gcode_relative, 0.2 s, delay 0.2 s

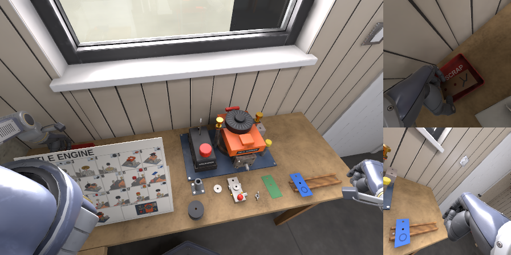R 483 -364 189, 41 -6 -91, 91 -10 41, 0, tips 21 44 80, 17 48 125, 6 44 74, -10 40 66, -22 38 60. L 299 662 44, -36 -19 -91, -82 -41 41, 25, tips 16 -19 107, 16 -75 108, 6 -45 62, -10 -43 56, -22 -42 51. Base. Camera 105 26 690, 61 21 -76, 32 -95 0

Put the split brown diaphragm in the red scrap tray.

T2 G91 G1 X-0.2 Y0.2 Z-9.4 A0.0 B0.0 C0.0 S10.3
